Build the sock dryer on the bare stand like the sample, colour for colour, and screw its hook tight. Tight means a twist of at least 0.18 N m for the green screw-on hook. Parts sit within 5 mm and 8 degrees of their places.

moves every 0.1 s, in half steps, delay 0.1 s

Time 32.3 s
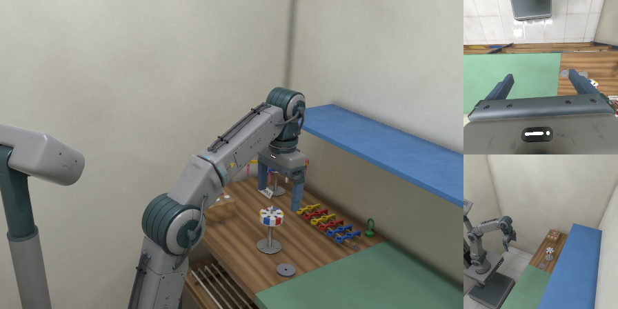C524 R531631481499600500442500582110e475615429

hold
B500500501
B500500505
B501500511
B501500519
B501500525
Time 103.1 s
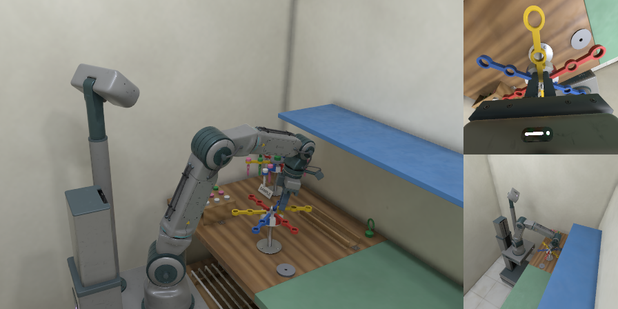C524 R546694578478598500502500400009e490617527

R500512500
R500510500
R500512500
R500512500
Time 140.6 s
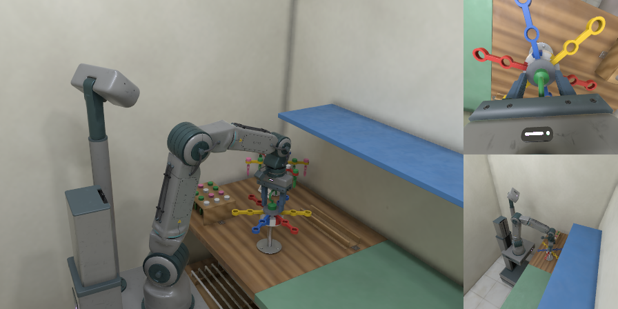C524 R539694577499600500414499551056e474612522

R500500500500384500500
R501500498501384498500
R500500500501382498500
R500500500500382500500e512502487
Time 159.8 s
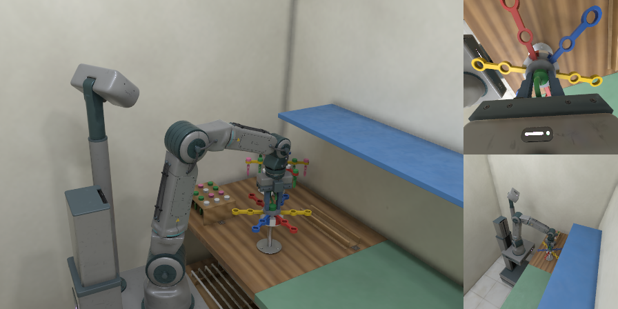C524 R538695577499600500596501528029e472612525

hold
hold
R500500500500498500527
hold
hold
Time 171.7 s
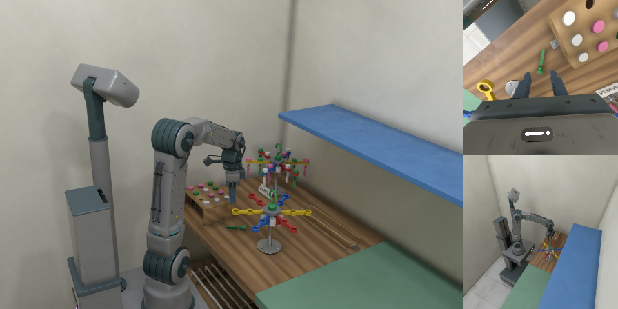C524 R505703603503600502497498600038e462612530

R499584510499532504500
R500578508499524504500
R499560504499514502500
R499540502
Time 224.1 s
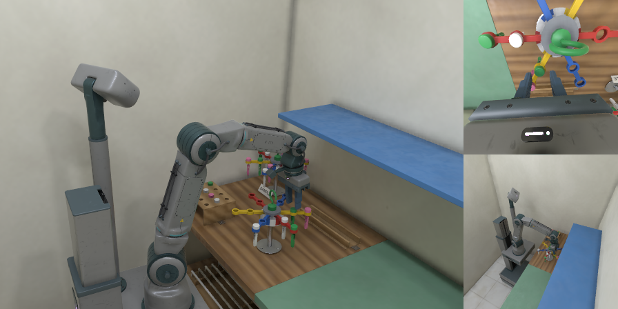C524 R556689579509599506445500584035e479614527

R430440552
R420456557
R414474562
R413488566
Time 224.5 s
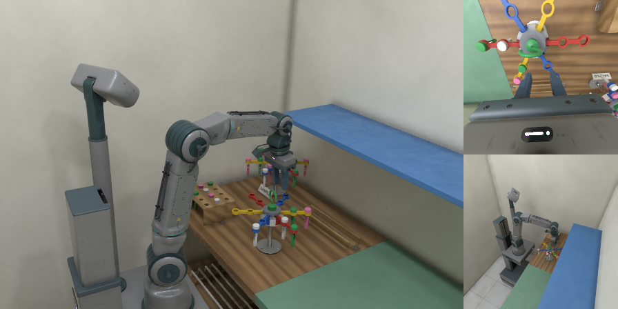C524 R544677588510599506445500584035e472612527

R411504567
R411514565
R414524564
R416532562
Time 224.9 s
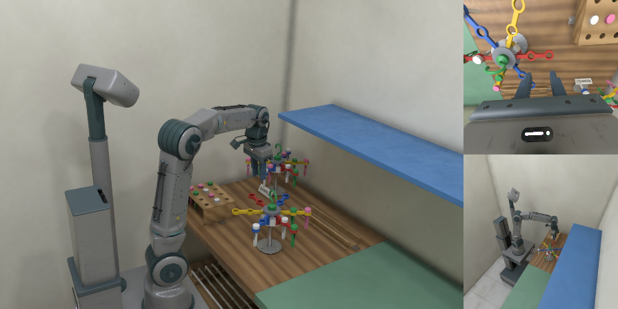C524 R526676601510599506446501584035e467612528

R419540561
R419542561
R419546559e523506522
R421550560
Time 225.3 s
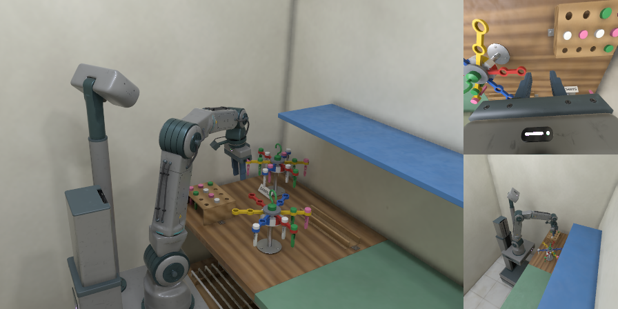C524 R509684614510599505445501584035e468612531

R424554558
R422556558
R430560552
R444564541501500502500
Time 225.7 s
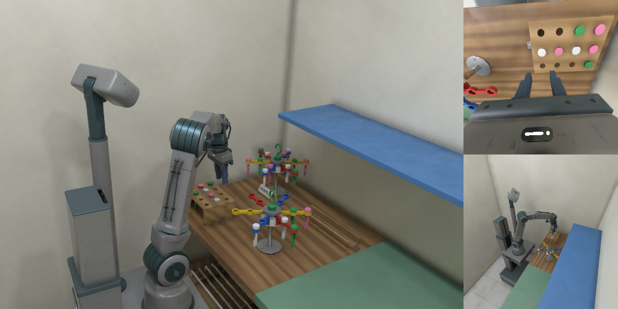C524 R493695626510599505445501584035e474614539

R464558531
R483544516
R494526505
R501512498
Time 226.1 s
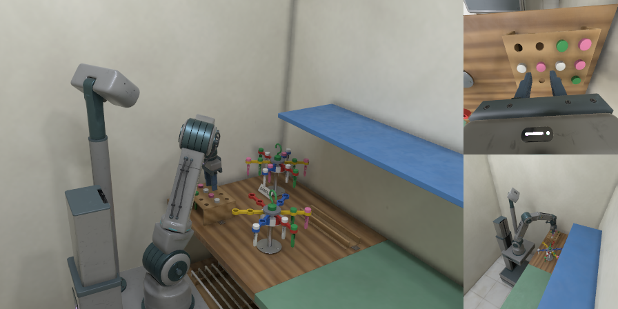C524 R485706633509599505445500584035e478617546

hold
hold
hold
R500506500
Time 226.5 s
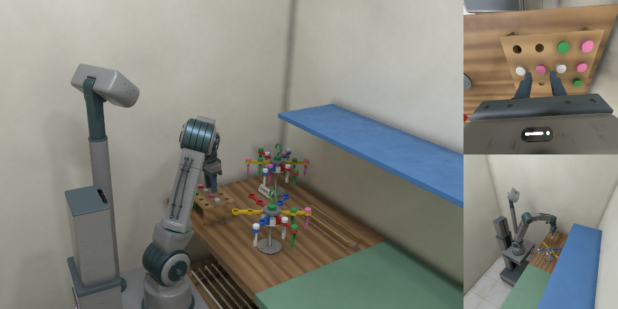C524 R485708632509599506445500584035e478618547

R500516500
R500528500
R502532501
R502528501
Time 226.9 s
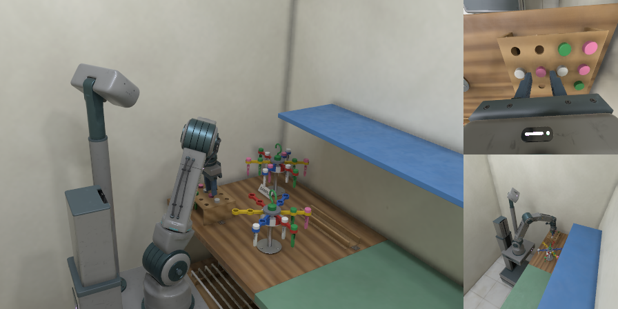C524 R485712632509599506446500584035e479618548

R500520500
hold
R500502500
hold
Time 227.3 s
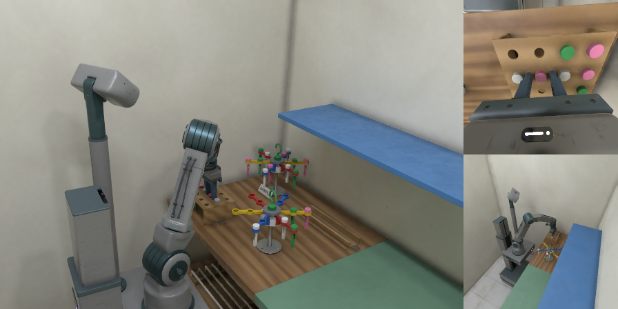C524 R485715632509599506445500584035e480619549

R500500500500500500465
hold
hold
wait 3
R500486500
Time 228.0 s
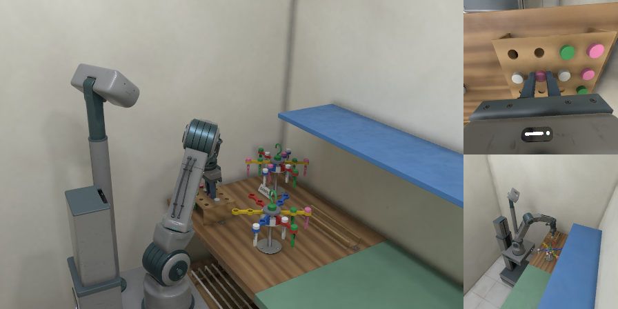C524 R485715633509599506445500584021e480619549

R500470500
R500442500
R501422498
R501404496
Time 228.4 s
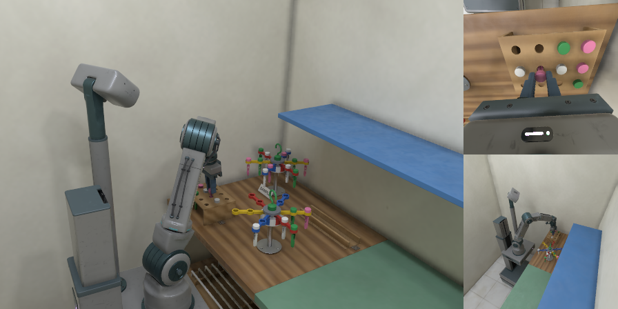C524 R485707633509599506445500584021e479618547

R503402490
R516412474
R532428451
R547446428
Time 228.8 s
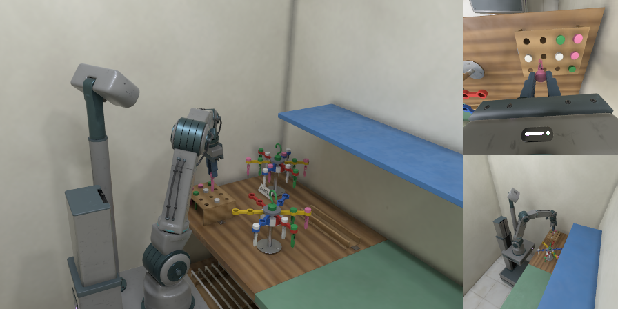C524 R487689629509599506445500584021e473615541

R555460414
R559468407
R560472405
R560476405
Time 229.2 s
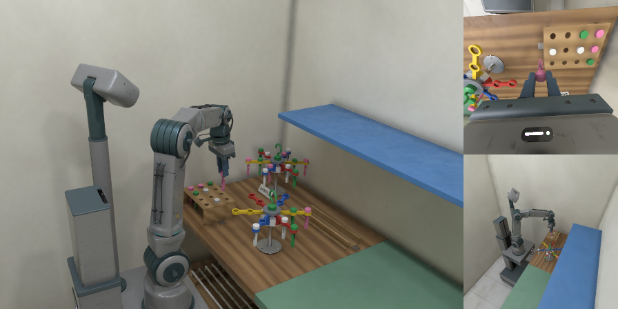C524 R498680612509599506445499584021e461611529

R560480405
R561482403499500498500
R561484403
R561486403498500499500
